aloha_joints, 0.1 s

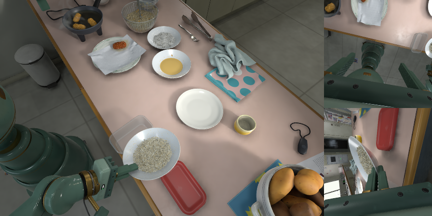R joints -40 51 22 121 29 -37 119, 390 -479 114, 83 -11 -54, -55 -28 -79, 4. L joints 125 6 -95 80 -96 115 -144, 411 -24 423, 0 0 -100, 0 -100 0, 110. Torso joints 434. Camera 385 -633 697, 30 41 -86, 82 -58 1
[2.187, 0.104, -1.666, 1.403, -1.679, 2.001, -2.513, 1.00, -0.690, 0.898, 0.381, 2.116, 0.512, -0.644, 2.068, 0.03, 0.434]

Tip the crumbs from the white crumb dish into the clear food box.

[2.187, 0.105, -1.665, 1.405, -1.679, 2.001, -2.512, 1.00, -0.642, 0.823, 0.338, 2.180, 0.378, -0.752, 2.038, 0.00, 0.434]
